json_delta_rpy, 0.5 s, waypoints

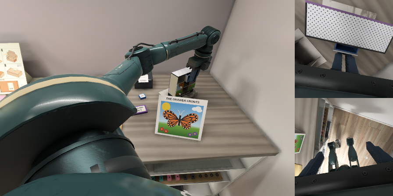R 403 -106 351, 0 0 -100, 0 -100 0, 110. L 576 410 159, 0 11 -99, 100 1 0, 10. Base. Head 57 40. Camera 76 71 504, 42 64 -65, 84 -55 0

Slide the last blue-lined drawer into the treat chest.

{"right": {"position": {"x": -0.1, "y": 0.0, "z": 0.0}}, "left": {"position": {"x": 0.0, "y": 12.6, "z": 0.0}, "rotation": {"roll": -0.1, "pitch": 0.7, "yaw": -0.1}, "grip": 0.00}, "base": {"forward": -0.5, "left": 0.3, "turn_left": 0.0}, "head": {"pan": -0.8, "tilt": 0.0}}
